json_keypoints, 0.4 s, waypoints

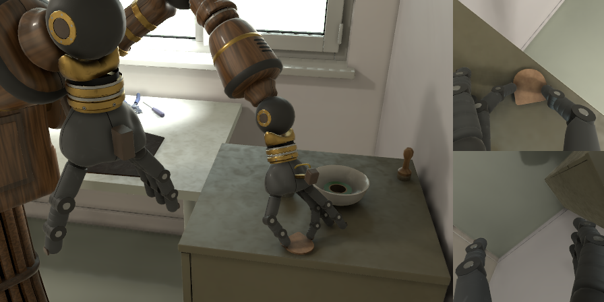R 666 17 257, 0 0 -100, 0 100 0, 126, tips 0 -75 145, 23 74 147, 0 74 147, -23 74 147. L 652 405 22, 44 -13 -89, -31 -95 -1, 37, tips 0 29 145, 23 -88 140, 0 -26 147, -23 -88 140. Camera 1117 -205 598, -66 59 -46, 67 74 0
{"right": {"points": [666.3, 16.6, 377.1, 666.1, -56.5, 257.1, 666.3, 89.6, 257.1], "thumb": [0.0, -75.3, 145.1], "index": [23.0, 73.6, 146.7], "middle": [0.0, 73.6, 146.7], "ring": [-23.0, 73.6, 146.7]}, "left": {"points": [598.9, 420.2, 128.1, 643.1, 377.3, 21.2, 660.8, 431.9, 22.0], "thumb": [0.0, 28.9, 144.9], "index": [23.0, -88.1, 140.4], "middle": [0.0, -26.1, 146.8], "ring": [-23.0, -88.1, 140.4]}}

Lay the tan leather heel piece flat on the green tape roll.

{"right": {"points": [665.9, 16.8, 377.2, 665.8, -56.3, 257.2, 665.9, 89.8, 257.2]}, "left": {"points": [594.1, 440.0, 171.7, 640.7, 404.2, 65.0, 653.9, 444.8, 65.7], "thumb": [0.0, 25.0, 144.0], "index": [23.0, -90.3, 138.7], "middle": [0.0, -19.2, 145.0], "ring": [-23.0, -90.3, 138.7]}}
